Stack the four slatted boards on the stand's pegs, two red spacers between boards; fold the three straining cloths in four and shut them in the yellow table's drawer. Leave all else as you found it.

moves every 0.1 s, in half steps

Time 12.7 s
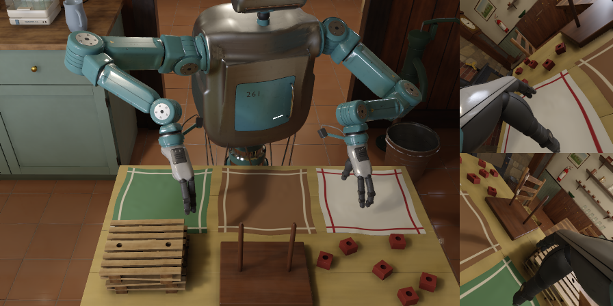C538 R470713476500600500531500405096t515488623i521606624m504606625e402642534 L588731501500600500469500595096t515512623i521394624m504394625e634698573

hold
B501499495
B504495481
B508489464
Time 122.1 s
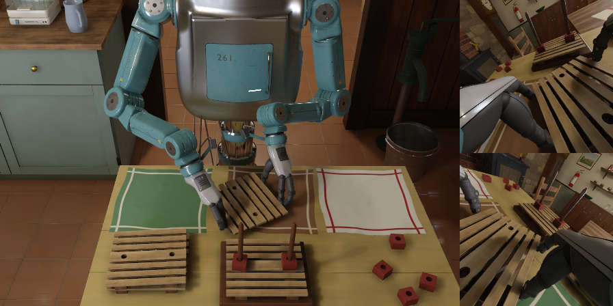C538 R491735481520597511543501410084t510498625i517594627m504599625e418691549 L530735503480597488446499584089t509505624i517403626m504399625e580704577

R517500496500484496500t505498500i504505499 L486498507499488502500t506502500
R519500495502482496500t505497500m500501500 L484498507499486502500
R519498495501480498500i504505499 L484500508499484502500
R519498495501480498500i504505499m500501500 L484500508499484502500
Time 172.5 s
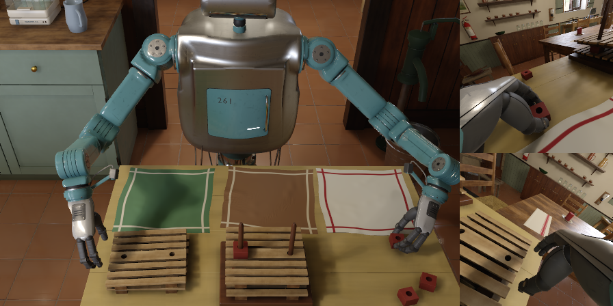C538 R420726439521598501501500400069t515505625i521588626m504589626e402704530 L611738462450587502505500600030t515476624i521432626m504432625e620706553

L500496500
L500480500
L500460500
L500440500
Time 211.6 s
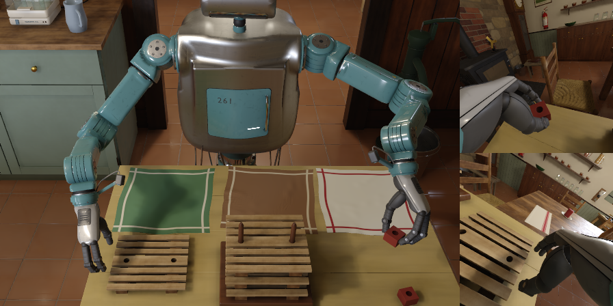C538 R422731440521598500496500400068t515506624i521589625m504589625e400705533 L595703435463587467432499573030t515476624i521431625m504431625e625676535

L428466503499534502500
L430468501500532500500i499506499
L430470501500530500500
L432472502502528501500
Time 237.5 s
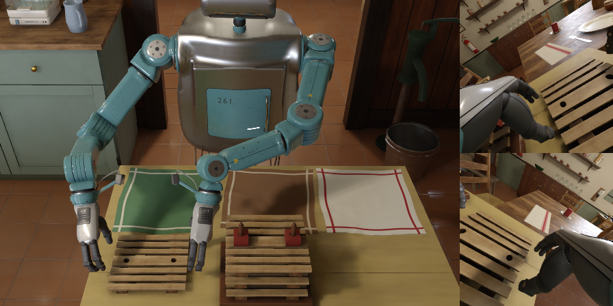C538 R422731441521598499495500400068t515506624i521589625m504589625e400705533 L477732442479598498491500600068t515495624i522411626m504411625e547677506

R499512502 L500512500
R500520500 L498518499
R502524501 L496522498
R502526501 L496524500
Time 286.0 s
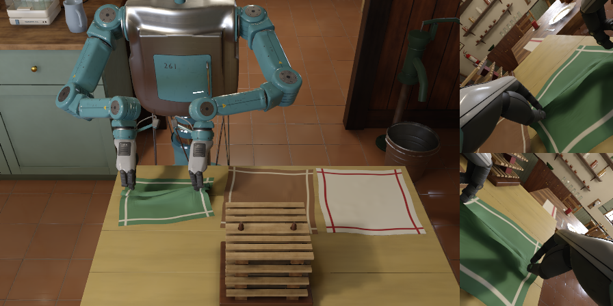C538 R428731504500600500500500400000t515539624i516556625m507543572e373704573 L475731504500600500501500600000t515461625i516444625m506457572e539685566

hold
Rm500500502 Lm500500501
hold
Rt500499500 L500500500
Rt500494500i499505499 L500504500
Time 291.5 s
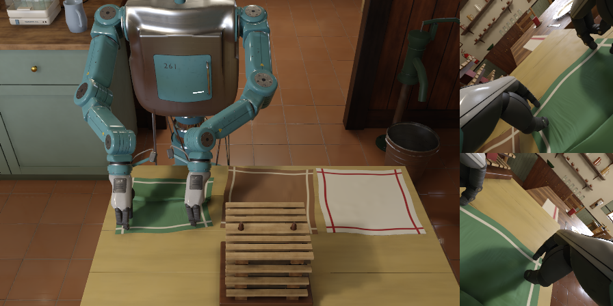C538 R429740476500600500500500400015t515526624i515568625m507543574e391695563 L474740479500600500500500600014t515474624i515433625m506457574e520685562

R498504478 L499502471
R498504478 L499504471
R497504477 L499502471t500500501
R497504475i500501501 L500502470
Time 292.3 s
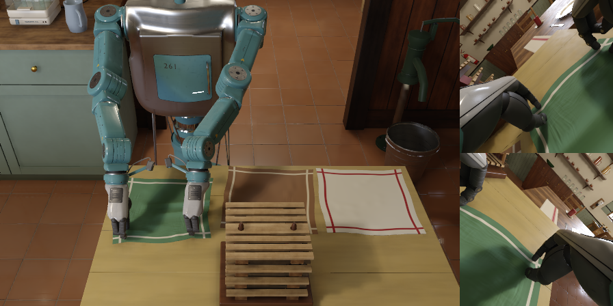C538 R429740467500600501500501400007t516531624i516562624m507543572e405683560 L474740470500600500500500600002t516466622i517441624m507457571e500679562

R499504497t500501500m500500497 Lt500499500i500501500m500500497
Ri500501500m500500497 Lt499509502i498490502m500500502
Rt500498501i500502501 Li498488502m500501503
Rm499500500 Li498488502e481492503
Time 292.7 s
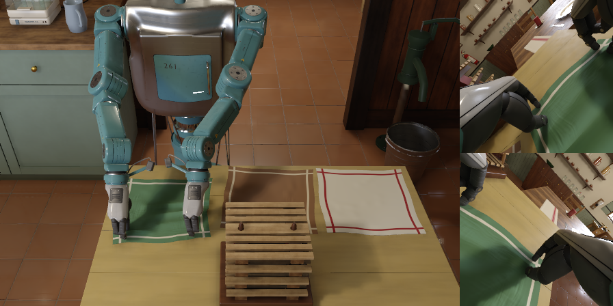C538 R429740467500600500500500400007t516532624i516563624m507543569e406682559 L474740470500600500500500600011t515471624i515435625m507457573e500679562

Ri499502501m500500502 Lt500504501i499490502m500500502
Lt500504500i499492501
R500506500t499499500m500500502 Lt500502500
Rm500500502 L500506500
R500508500 Lt500499500i499498500
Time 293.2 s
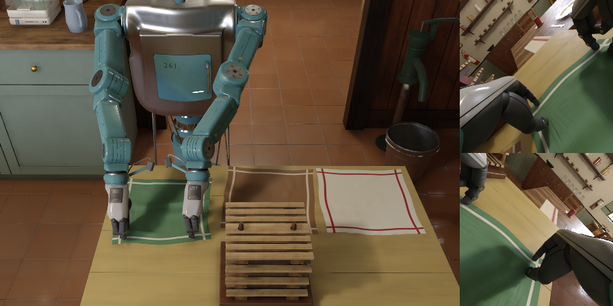C538 R428740467500600500500500400008t516531624i515564625m507543571e406681560 L474740470500600499500501600017t515475624i515428626m507457574e498678562

Rt500502500i501497500 Li499499500
Rt500506499i501494499m500500499
Rt500508498i501492498m500500497 L503508499i500501500
Rt500507498i501493498
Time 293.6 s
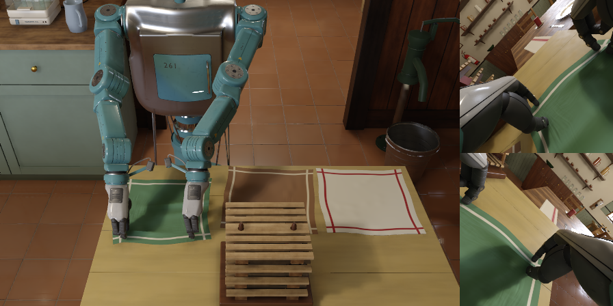C538 R429740467500600500500500400002t516535623i516560624m507543571e407681560 L474740470500600499500501600017t515474624i514429625m507457574e497678562

Rt500505499m500500497 L502506501i501502501
R500506500m500500497
R500508500i500498500m500500497 Li501503500
Rt500502500m500500497
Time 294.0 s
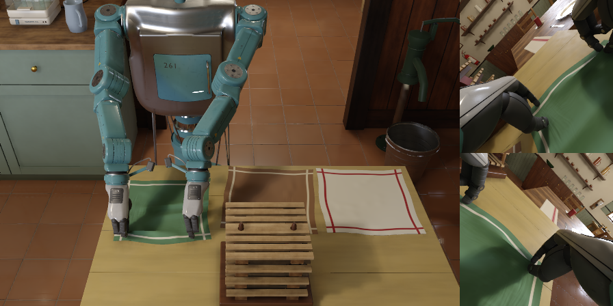C538 R429740467500600500500500400000t515539622i517556623m507543567e407681560 L474740470500600499500501600016t515474624i515430626m507457574e497678562

Ri500497499m500500497 Li500503499
R498508499t500503499i500497499 Li500503500
Rm500501498
hold
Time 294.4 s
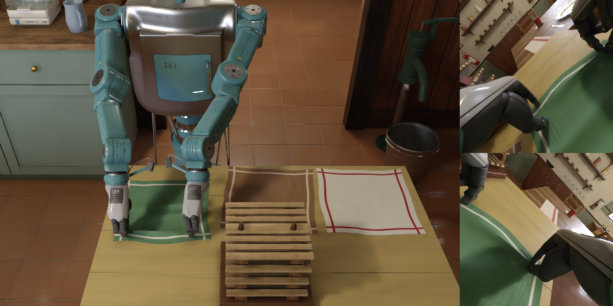C538 R429740467500600500500500400000t515539622i516556623m507544563e407681560 L474740470500600499500501600015t515474624i515432626m507457574e497678562

Rm500501499
hold
Li500503499
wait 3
L502508501
Li501500500
hold
Lt500501500i500499500
Li500499500
L500506500
Li500499500
L500508500
Li500498501
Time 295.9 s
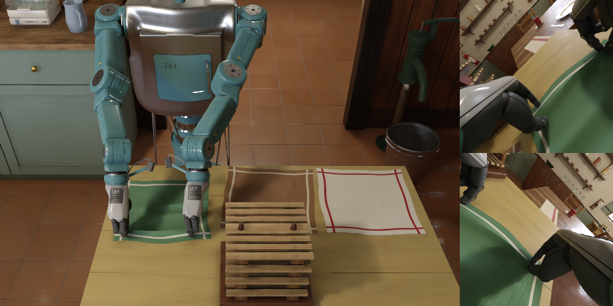C538 R429740467500600500500500400000t515539622i516556623m507545563e407681560 L474740470500600499500501600014t515474624i516433625m507457574e497678562

Lt500502501
L500506500
hold
Li499498500
hold
Li499497500
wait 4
Li500499501
hold
hold
Li500499500
hold
R498510499 Lt501501500
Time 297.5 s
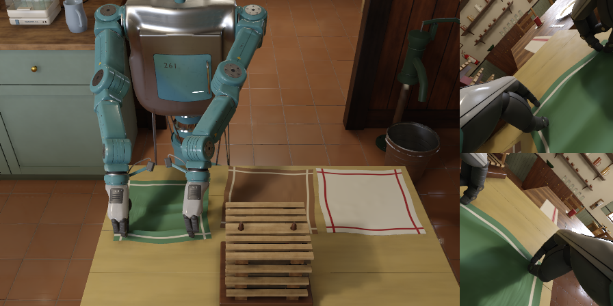C538 R429740467500600500500500400000t515539622i516556623m507545563e407681560 L474740470500600499500501600015t515475625i515432626m507457574e497678562

Li500499500
R498508499
L500508500
Lt501501499
hold
Li499500500
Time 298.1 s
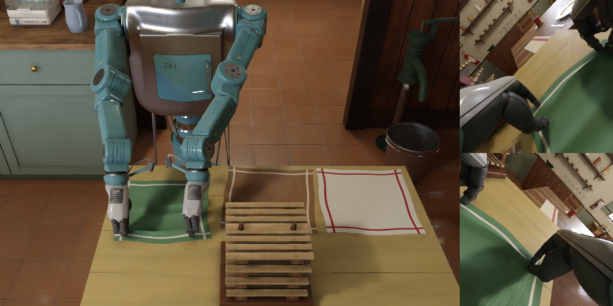C538 R429740467500600500500500400000t515539622i516555623m507545563e408680560 L474740470500600499500501600016t516475624i515432625m507457574e497678562

hold
Lt499499501
L502508501
Li500500501
R498506499
hold
hold
Li501499500
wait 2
Re489514500
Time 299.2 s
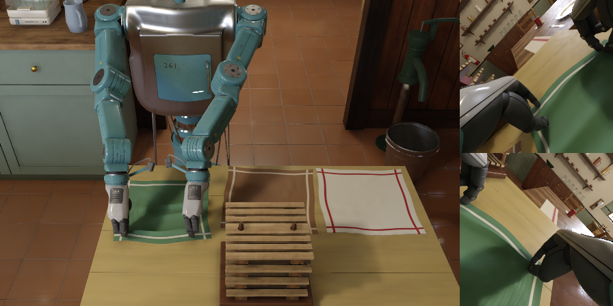C538 R429740467500600500500500400000t515539622i516555623m507545563e408680560 L474740470500600499500501600015t515474625i515432626m507457574e497678562

Rt501508497i501492497m500500501 Li500499500
R498508499t502517493i503483493 L500508500t499500499
Rt503522490i504479490 L500506500
hold
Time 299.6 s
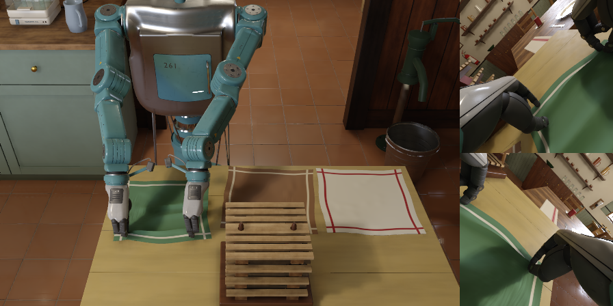C538 R429740467500600500500500400000t515540622i517554623m507545564e408680560 L474740470500600499500501600015t515474624i515432625m507457574e496678563

Rt503522490i504480490m500500499
R499506502t503522490i504479490 Lt500500501
Rt503523490
Ri504478489
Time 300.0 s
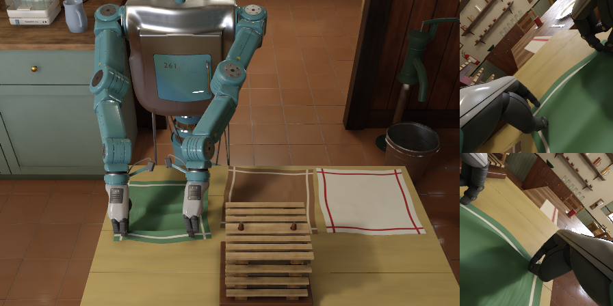C538 R429740467500600500500500400000t515541622i517554623m507545563e407681560 L474740470500600499500501600014t515474624i515433625m507457574e496678563

hold
Lt501501500
Rt503523489 Li499499500
R500506500 L500504500e519508497
R499504502i504477488 L499502502
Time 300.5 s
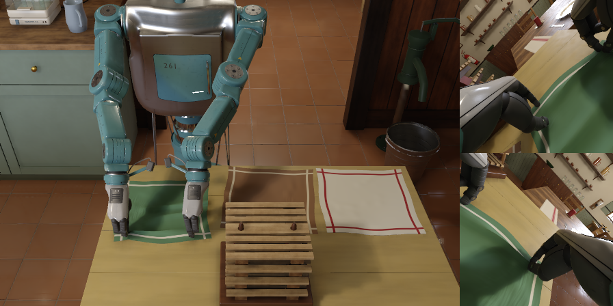C538 R429740467500600500500500400000t516541622i517554624m507545563e406682560 L474740470500600499500501600015t515474624i515432625m507457574e498678562

R498498504 L501496503
R498492506500502500500 L502490505
R500488506 L500486506502502501500
R500486506 L500486506i501500500
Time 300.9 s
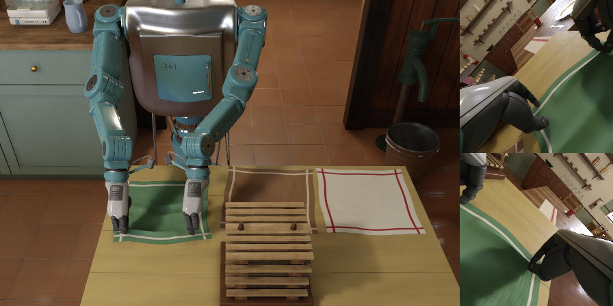C538 R428738468500600500499500400000t515541622i517554624m507545563e402685560 L474738471500600500501500600015t515474625i515432625m507457574e505679561

R500484506 L500486506
R500486506 L501486507i500501500
R500488504 L502488505
R501492503 L500490504
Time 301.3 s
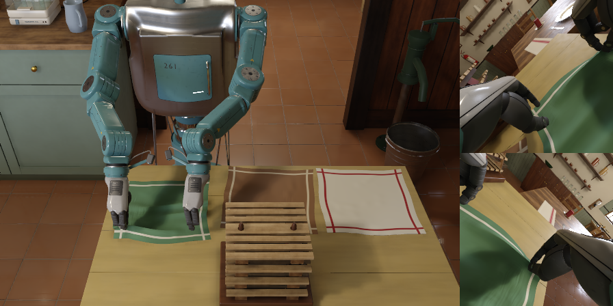C538 R428735469500600500499500400000t515541622i517554624m507545563e399686560 L474735473500600500501500600015t515474625i515432625m507457574e510679560

R499496502
R499498502
L500500500
hold
hold
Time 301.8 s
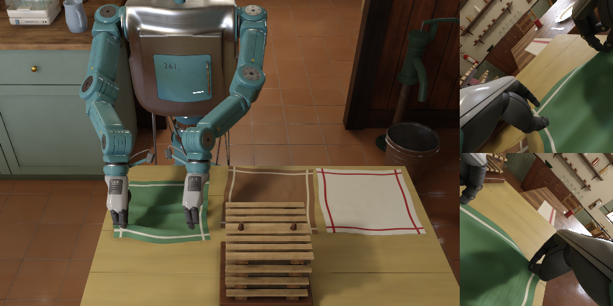C538 R428735469500600500499500400000t515541622i517554624m507545563e398687560 L474734473500600500501500600015t515474625i515432625m507457574e511679560

hold
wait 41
L503504499t499494500i500506500
L506506496t500497499i500503499
L509510495t501487497i502512497m500500498
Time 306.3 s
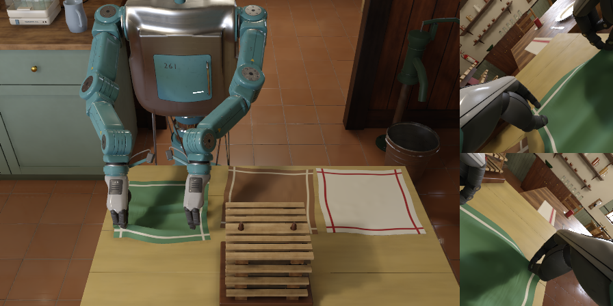C538 R428735469500600500499500400000t515541622i517554624m507545563e398687560 L475735472500600500501500600010t515471624i515436625m507457574e510679560

L509514493t500503500i500497500m499500500
L511514494t500506501i500494501
L511514494501498498500
L509510493t500506500i500494500
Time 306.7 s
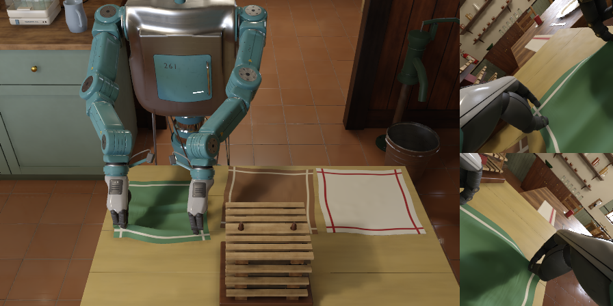C538 R428735469500600500499500400000t515541622i517554624m507545563e398687560 L477738471500600501500499600014t515474624i516433625m506457574e508680561

L504506495i499496500
Lt500502500
hold
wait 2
L500502500
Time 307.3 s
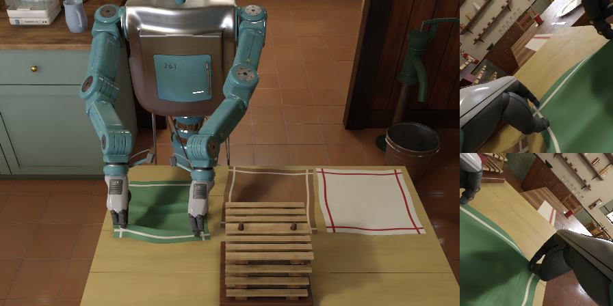C538 R428735469500600500499500400000t515541622i517554624m507545563e398687560 L478739470500600501500499600019t515477624i515430625m506457574e506679561

L500504500
L500504500
L500504500
L500504500
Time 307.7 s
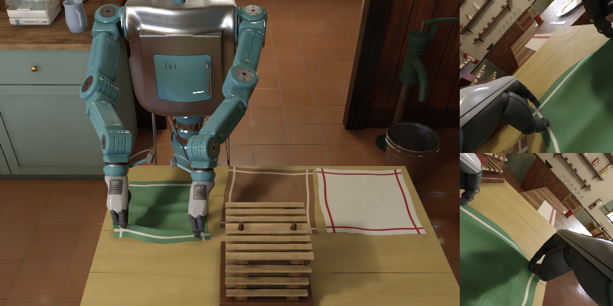C538 R428735469500600500499500400000t515541622i517554624m507545563e398687560 L478740470501600501500499600019t515477624i515430625m506457574e505680561

L500506500
L500506500
hold
hold
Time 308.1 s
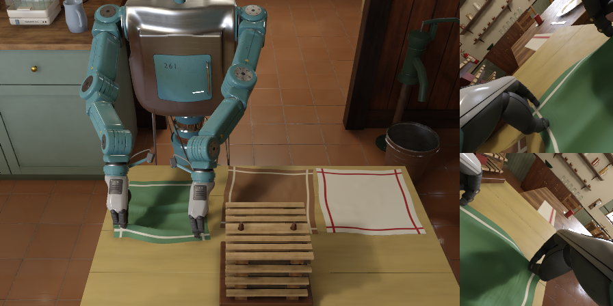C538 R428735469500600500499500400000t515541622i517554624m507545563e398687560 L478740470500600500500500600019t515477624i515430625m506457574e504680561

Lt500497500i500502500
Lt500494500i500504500
hold
Li500504500
Lt501495499i501505499
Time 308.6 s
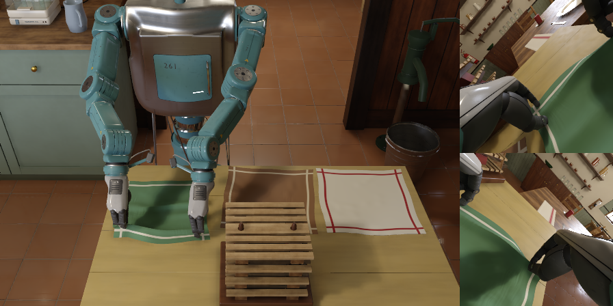C538 R428735469500600500499500400000t515541622i517554624m507545563e398687560 L478740470500600500500500600012t515472624i515432625m506457574e504680561

Lt501485496i502516496m500500498
Lt502476491i504524491m501500497
Lt503475490i504524490m501500497
L500502500t502481492m500500497
